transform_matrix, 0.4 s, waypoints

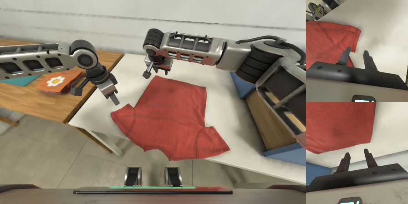R 570 -44 903, 49 -20 -85, 36 93 0, 43. L 410 175 869, 6 -8 -99, 78 63 0, 41. Base. Head 0 52. Camera 116 0 1218, 62 0 -78, 0 -100 0
right matrix: -0.791 0.365 0.491 0.570 0.307 0.931 -0.197 -0.044 -0.529 -0.005 -0.849 0.903; gripper: 0.043
left matrix: -0.626 0.777 0.063 0.410 0.773 0.629 -0.083 0.175 -0.104 -0.004 -0.995 0.869; gripper: 0.041
base: 0.000 0.000 0.000
head: 0.001 0.900

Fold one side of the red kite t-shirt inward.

right matrix: -0.773 0.391 0.499 0.650 0.328 0.920 -0.212 0.001 -0.543 0.000 -0.840 0.829
left matrix: -0.603 0.796 0.051 0.410 0.793 0.605 -0.075 0.167 -0.090 -0.005 -0.996 0.828
